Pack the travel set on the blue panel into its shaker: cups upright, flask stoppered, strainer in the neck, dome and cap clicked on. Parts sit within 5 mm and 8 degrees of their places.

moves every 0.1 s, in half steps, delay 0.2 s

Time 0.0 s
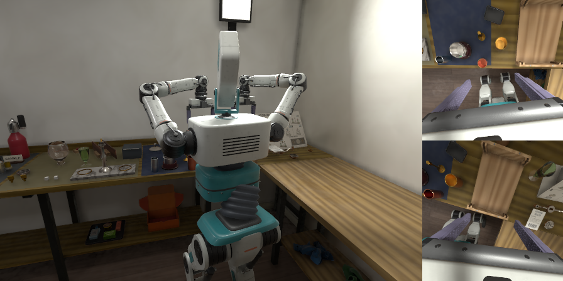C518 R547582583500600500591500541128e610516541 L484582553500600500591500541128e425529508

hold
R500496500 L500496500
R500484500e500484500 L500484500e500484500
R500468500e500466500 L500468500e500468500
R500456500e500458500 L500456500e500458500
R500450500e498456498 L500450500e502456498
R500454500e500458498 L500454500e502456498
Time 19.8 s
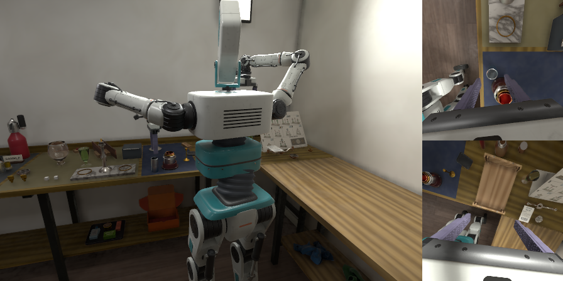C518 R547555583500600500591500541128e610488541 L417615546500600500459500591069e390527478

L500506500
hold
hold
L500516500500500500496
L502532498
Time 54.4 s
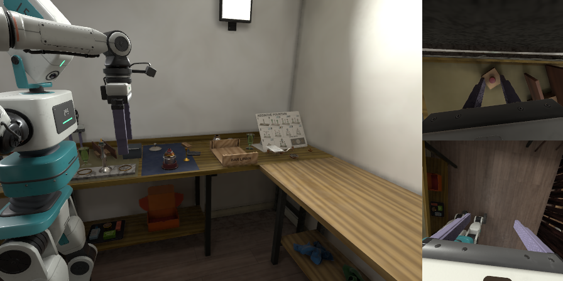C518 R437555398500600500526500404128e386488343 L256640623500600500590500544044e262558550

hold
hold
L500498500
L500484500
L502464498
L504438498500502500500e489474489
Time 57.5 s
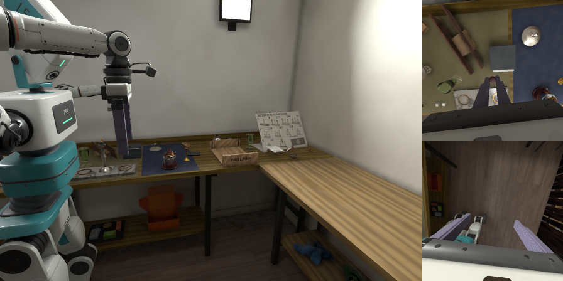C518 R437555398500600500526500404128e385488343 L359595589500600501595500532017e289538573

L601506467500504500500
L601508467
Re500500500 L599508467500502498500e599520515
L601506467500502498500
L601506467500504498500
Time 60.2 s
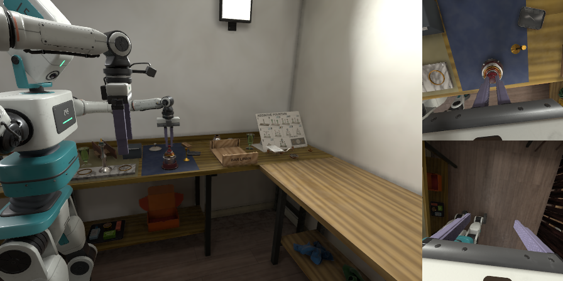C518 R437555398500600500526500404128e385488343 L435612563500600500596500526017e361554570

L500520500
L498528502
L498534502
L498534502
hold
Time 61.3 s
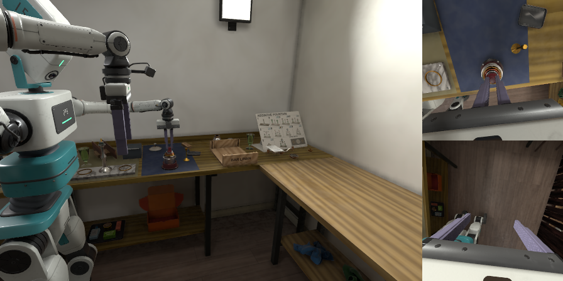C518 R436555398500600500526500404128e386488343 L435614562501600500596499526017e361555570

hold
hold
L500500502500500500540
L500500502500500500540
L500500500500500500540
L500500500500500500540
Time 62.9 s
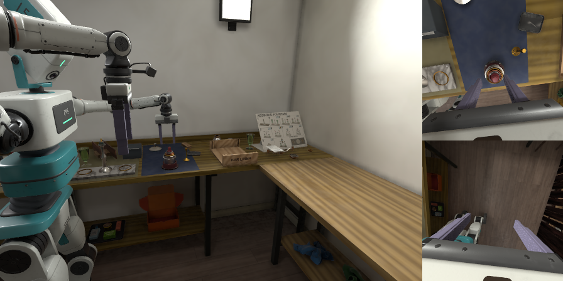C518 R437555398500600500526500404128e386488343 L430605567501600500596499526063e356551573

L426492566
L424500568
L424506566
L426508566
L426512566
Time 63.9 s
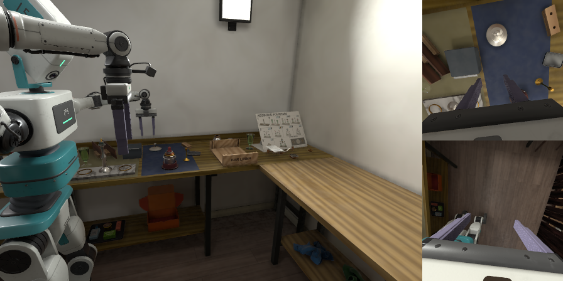C518 R436555398500600500526500404128e385488343 L391605602500600500596500526063e321547581

L469508529
L487504511
hold
L500500500
hold
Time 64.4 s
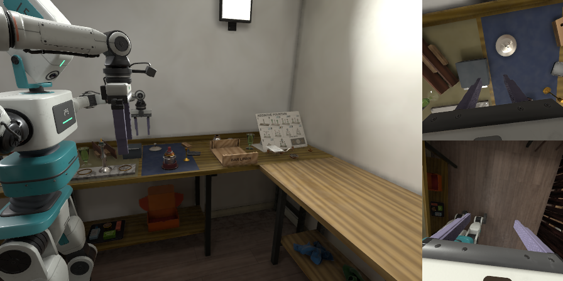C518 R437555398500600500526500404128e385488343 L382608610500600500596500526063e313546580

B502500500
B507500500
B514500500
B522500500
B529500500
B535500499
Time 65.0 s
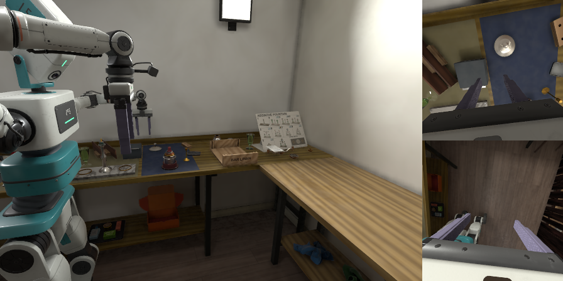C518 R439555399500600500526500404128e388488344 L384607611500600500596500526063e316546581

B541500499
B547500499
B552500500
B556500500
B560500499
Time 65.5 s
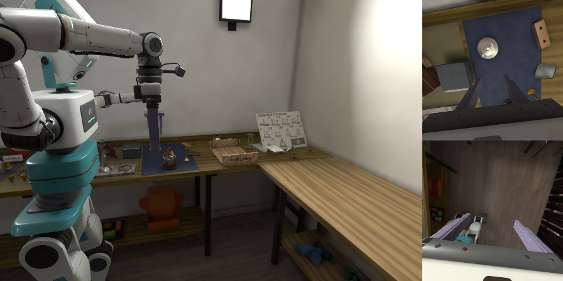C518 R462555405500600500526500403128e414488350 L407607617500600500597500526063e342546588

B564500499
B567500499
B569500499
B570500499
B571500500
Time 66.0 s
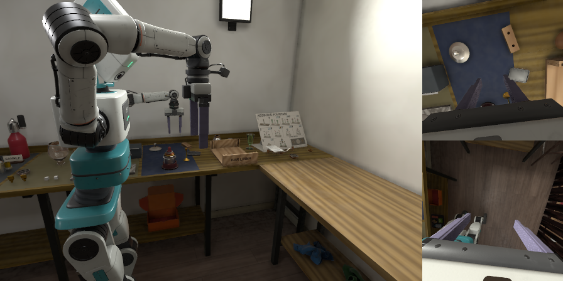C518 R496555414500600500526500403128e448488360 L442608626500600500597500526063e377546597

B570500500
B569500499
B567500499
B565500499
B562500499
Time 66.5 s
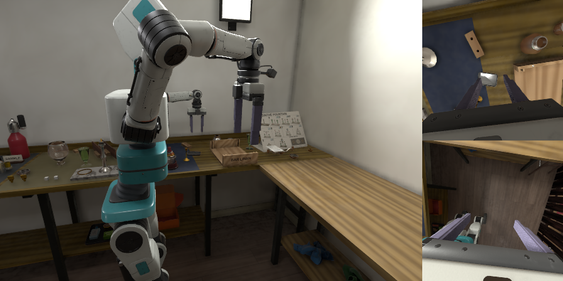C518 R533555423500600500526500403128e485488369 L480608636500600500597500525063e415546607

B558500499
B553500500
B547500500
B542500499
B536500499
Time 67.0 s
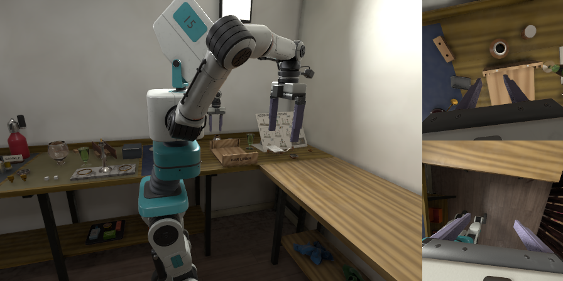C518 R564555431500600500525500403128e515488377 L512608644500600500597500525063e445546615

B530500500
B523500500
B516500500
B508500500
hold
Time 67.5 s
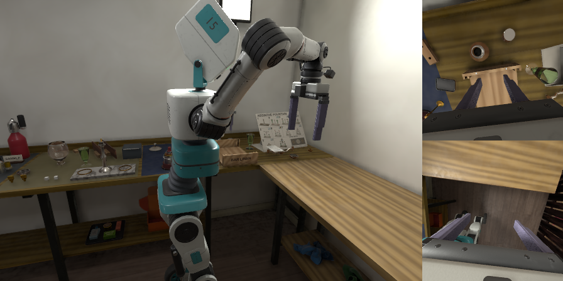C518 R581555435500600500525500403128e530488381 L528608648499600500597501525063e460546619

hold
hold
hold
hold
hold
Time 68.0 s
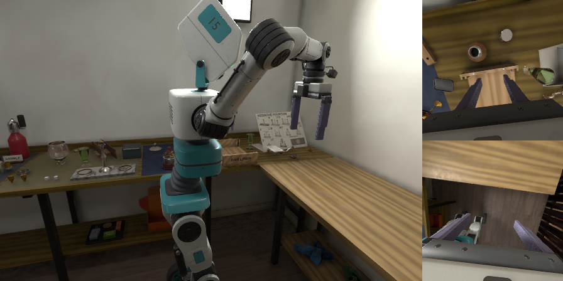C518 R582555436500600500525500403128e530488381 L529607648500600500597500525063e460546619

hold
L482496519
L461494537
L443496553500498500500
L434502562
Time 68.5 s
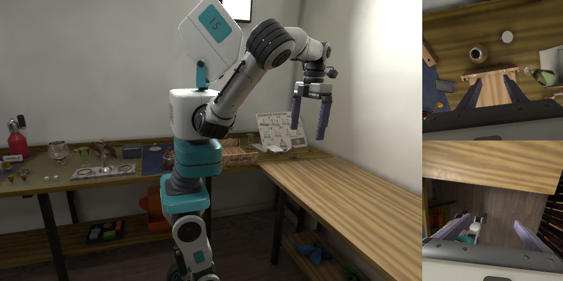C518 R582555436500600500525500403128e530488381 L527607651500600500597500525063e460546619

L439522559500498500500
L452540548
L471542530502498500500
L489534511
L496522502
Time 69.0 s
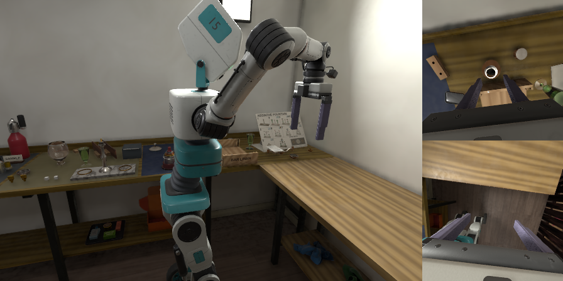C518 R582555436500600500525500403128e530488381 L511614666500600500596500527063e454544618

L500512500
L500506500
hold
hold
hold
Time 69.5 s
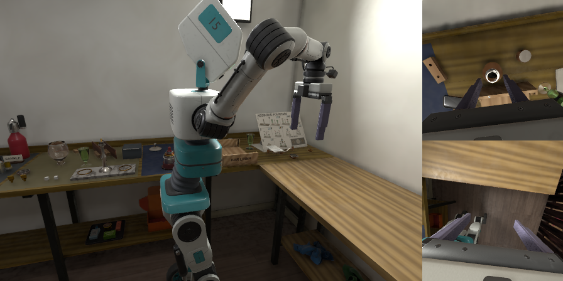C518 R582555436500600500525500403128e530488381 L511617666500600500596500527063e453544618

hold
hold
L498500500
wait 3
L500516500
L500532500
L500534500
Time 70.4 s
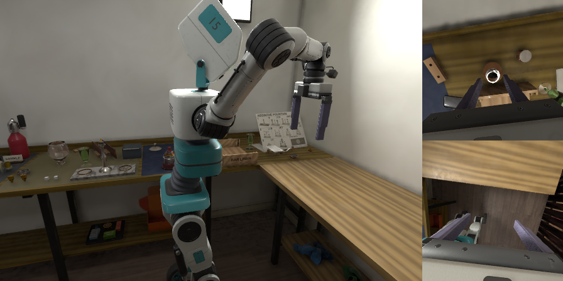C518 R582555436500600500525500403128e530488381 L510617666500600500596500527063e453544618

L498528502
L500522500
L500520500
L500512500
hold
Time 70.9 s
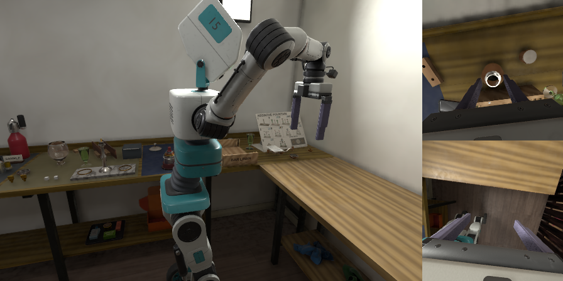C518 R582555436500600500525500403128e530488381 L510626666500600500596500527063e454545618

hold
L500500500500500498460
L500500500500500500460
L500500500500500500460
hold
L500500500500500500460
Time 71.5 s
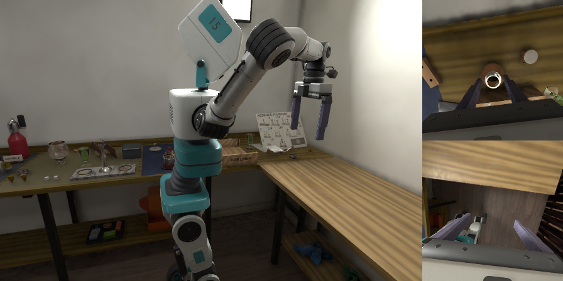C518 R582555436500600500525500403128e530488381 L510626666500600500596500527061e454545618

L498500500500500500490
L500498500500500500490
L500484500500500500490
L500466498
L500444496
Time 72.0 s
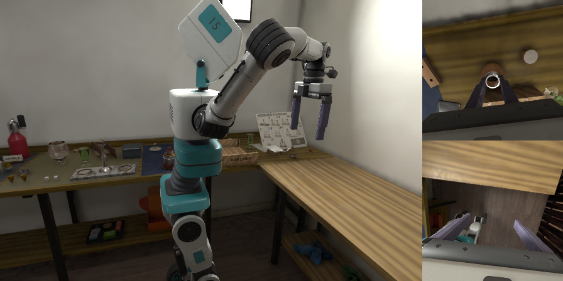C518 R582555436500600500525500403128e530488381 L510626666500600500596500527038e454545618

L503426494
L505412488
L508406479
L511408469
L518414459
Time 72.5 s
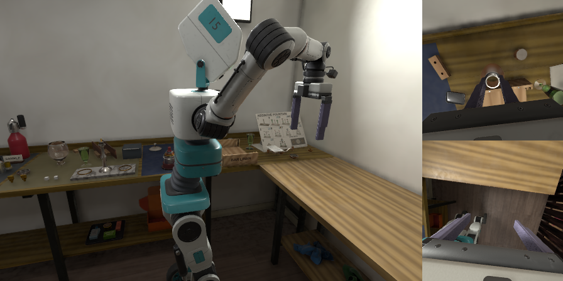C518 R582555436500600500525500403128e530488381 L511607664501600501596499527038e452543618

L523426444
L528440430
L533458421
L536472413
L538486409
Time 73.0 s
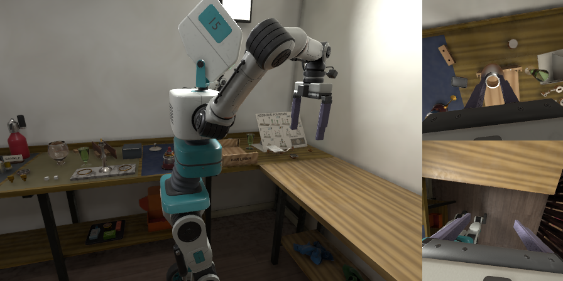C518 R582555436500600500525500403128e530488381 L518585647500600501596499527038e453542618

L538496409
L538506409
L536512413
L528512428
L521510450
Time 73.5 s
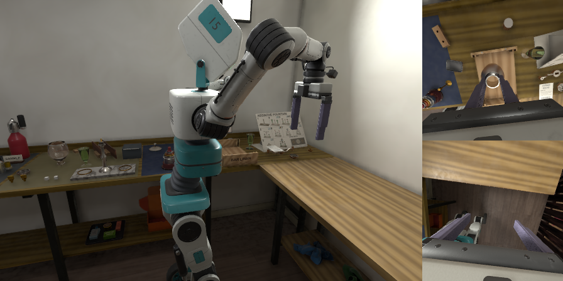C518 R582555436500600500525500403128e530488381 L527584625500600501596499527038e456543618

L512506473
hold
L500500500498500500500
hold
B499500500
